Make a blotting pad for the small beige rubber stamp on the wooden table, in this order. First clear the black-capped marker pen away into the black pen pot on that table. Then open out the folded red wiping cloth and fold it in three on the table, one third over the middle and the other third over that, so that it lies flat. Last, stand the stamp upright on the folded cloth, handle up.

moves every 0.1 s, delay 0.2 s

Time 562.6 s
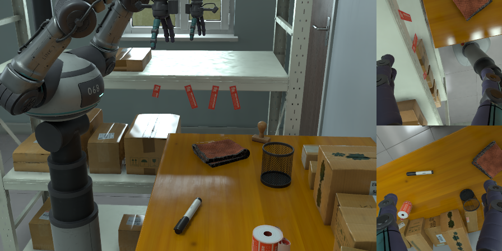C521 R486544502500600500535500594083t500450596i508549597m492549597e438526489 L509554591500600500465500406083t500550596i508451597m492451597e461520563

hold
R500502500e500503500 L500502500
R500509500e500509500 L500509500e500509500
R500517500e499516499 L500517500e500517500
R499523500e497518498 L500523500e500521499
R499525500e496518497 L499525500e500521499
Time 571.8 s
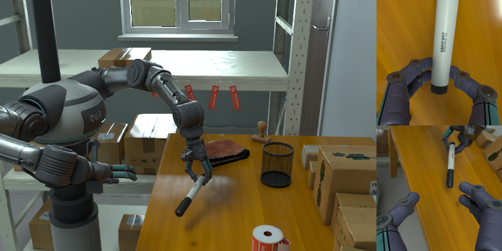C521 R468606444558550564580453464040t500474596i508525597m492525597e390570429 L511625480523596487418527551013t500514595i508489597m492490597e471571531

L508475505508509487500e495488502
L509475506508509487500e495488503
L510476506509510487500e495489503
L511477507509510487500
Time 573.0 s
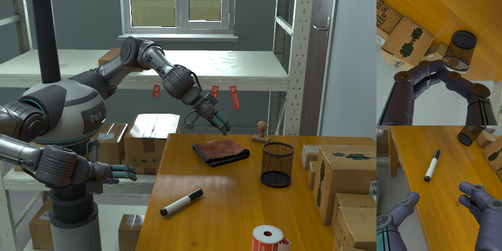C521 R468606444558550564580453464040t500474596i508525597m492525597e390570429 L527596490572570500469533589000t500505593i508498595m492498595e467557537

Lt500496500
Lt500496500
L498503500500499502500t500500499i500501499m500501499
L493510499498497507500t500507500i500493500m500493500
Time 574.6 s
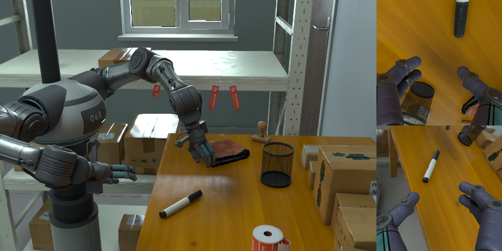C521 R468606444558550564580453464040t500474596i508525597m492525597e390570429 L510621488522598499434516573036t500524596i508477597m492477597e474569536

L491529499498496509500
L495525499499498505500
L498518500
L499509500
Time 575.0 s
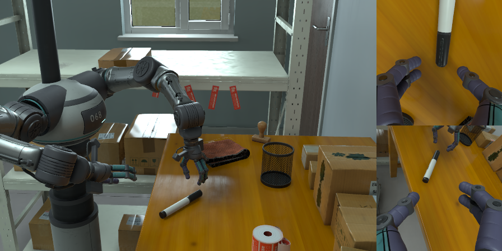C521 R468606444558550564580453464040t500474596i508525597m492525597e390570429 L505634487505600496427507568036t500524596i508477597m492477597e476576536

hold
hold
L501507500
L501514500500501500500
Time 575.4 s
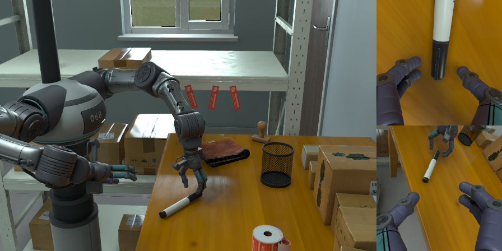C521 R468606444558550564580453464040t500474596i508525597m492525597e390570429 L505637487505600496427507568036t500524596i508477597m492477597e477577535

L501515500
L500512500
L500506500
L500502500
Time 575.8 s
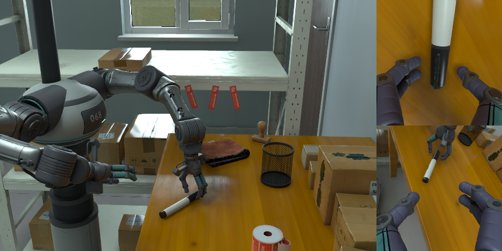C521 R468606444558550564580453464040t500474596i508525597m492525597e390570429 L505643487505600496427507568036t500524596i508477597m492477597e477581534

hold
Lt500498500i500502500m500502500
Lt500495500i500505500m500505500
Lt500495500
Lt500495500i500505500m500505500
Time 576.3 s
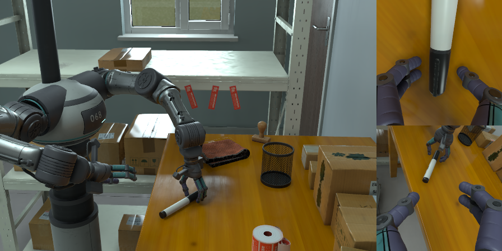C521 R468606444558550564580453464040t500474596i508525597m492525597e390570429 L505643487505600496427507568033t500523596i508478597m492478597e477581534

Lt500495500i500506500m500505500
Lt500495500i500506500m500506500
Lt500495500i500506500m500506500
Lt500495500i500506500m500506500
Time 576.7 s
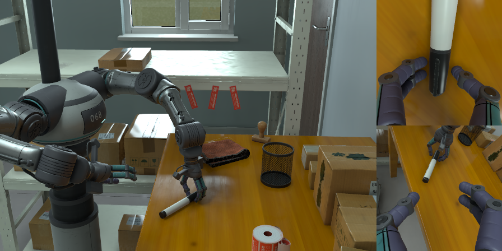C521 R468606444558550564580453464040t500474596i508525597m492525597e390570429 L505643487505600496427507568021t500517596i508484597m492484597e477581534

Lt500495500i500506500m500506500
Lt500496499i500504499m500503499
Lt500488495i500509496m500509496
Lt500481490i500515493m500514493
Lt500479488i500516492m500516492
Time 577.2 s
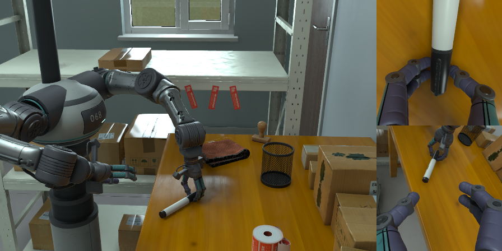C521 R468606444558550564580453464040t500474596i508525597m492525597e390570429 L505643487505600495427507568016t500515597i508487598m492487598e477581534

Lt500479489i500517493m500516493
Li500517492
hold
hold
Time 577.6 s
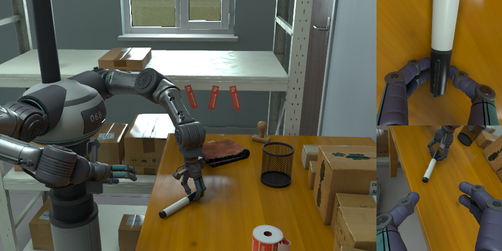C521 R468606444558550564580453464040t500474596i508525597m492525597e390570429 L505643487505600496427507568013t500513596i508488597m492488597e477581534

L501488501500500499500
L502475501501501498500e500486505
L504469502502504493500
L508468503504507489500
L509468504505509486500
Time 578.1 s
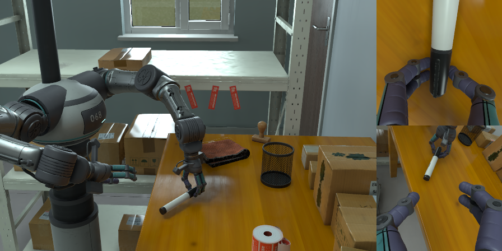C521 R468606444558550564580453464040t500474596i508525597m492525597e390570429 L506636487508600496428508569013t500513596i508488597m492488597e476576536

L510469505505509485500
L510469505505509485500
L510470504506509485500
L511470505506509485500
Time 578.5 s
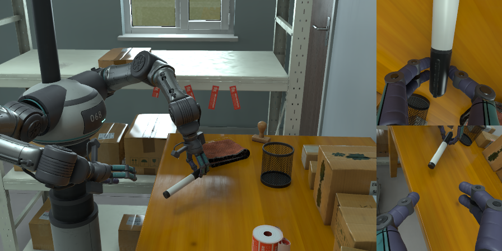C521 R468606444558550564580453464040t500474596i508525597m492525597e390570429 L510623489528596501441517579013t500513596i508488597m492488597e473566536

L511470505505509486500
L513472506505509486500
L515474507505509485500
L517475507505510485500e496489507
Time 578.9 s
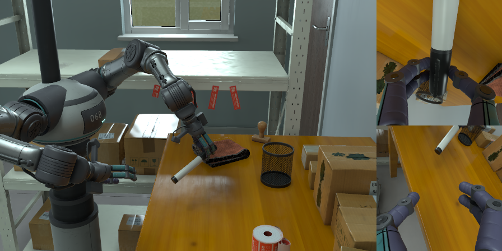C521 R468606444558550564580453464040t500474596i508525597m492525597e390570429 L515610491549587503456521587013t500513596i508488597m492488597e468558538

L519477508506509485500e498491508
L522479510506509485500
L525481511505509485500
L528484512505509485500
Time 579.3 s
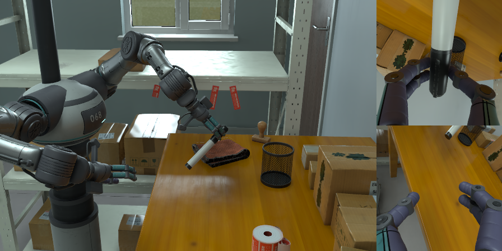C521 R468606444558550564580453464040t500474596i508525597m492525597e390570429 L524599495568574502474521594013t500513596i508488597m492488597e467554541

L531485513505509485500
L534489515505509485500
L538491516505509485500
L540492516506509485500
